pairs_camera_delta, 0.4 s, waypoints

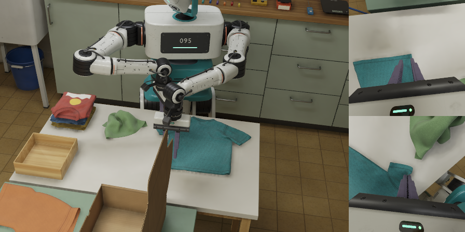R -42 18 1933, 1 81 59, -39 -54 74, 3. L -16 142 1707, -6 86 52, -99 -10 6, 26. Base. Camera 1184, 3 -81 -59

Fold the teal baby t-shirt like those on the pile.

R: position x=+0 y=+0 z=+0 rotation rx=+0.1 ry=+0.0 rz=+0.0 grip=+2 | L: position x=-14 y=+29 z=+18 rotation rx=-0.5 ry=+1.2 rz=+0.5 | base forward=+0 left=+0 turn_left=+0.0
